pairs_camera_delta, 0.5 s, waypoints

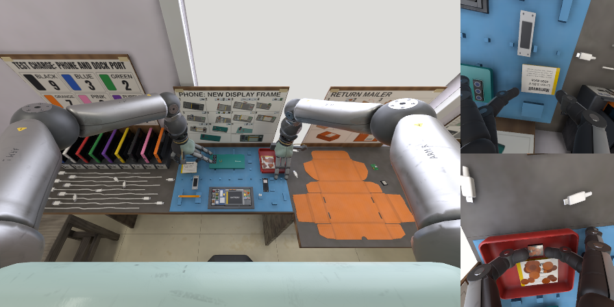R 231 43 847, 0 63 77, -1 77 -63, 22, tips 0 -22 129, 23 84 143, 0 18 131, -23 83 143. L -191 33 804, 0 59 81, -100 8 -6, 61, tips 0 40 145, 23 -103 129, 0 -38 147, -23 -103 129. Base. Head 0 54. Camera 720, 0 -59 -81

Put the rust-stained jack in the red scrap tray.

R: position x=+0 y=-1 z=-1 rotation rx=-0.2 ry=-0.5 rz=-0.1 grip=+2 thumb thumb_x=+0 thumb_y=+1 thumb_z=+0 index index_x=+0 index_y=+17 index_z=-12 middle middle_x=+0 middle_y=+2 middle_z=+0 ring ring_x=+0 ring_y=+16 ring_z=-11 | L: position x=-1 y=+0 z=+0 grip=+1 thumb thumb_x=+0 thumb_y=-1 thumb_z=+0 index index_x=+0 index_y=+0 index_z=+0 middle middle_x=+0 middle_y=-1 middle_z=+0 ring ring_x=+0 ring_y=+0 ring_z=+0 | base forward=+0 left=+0 turn_left=+0.0 | head pan=+0.2 tilt=+0.0
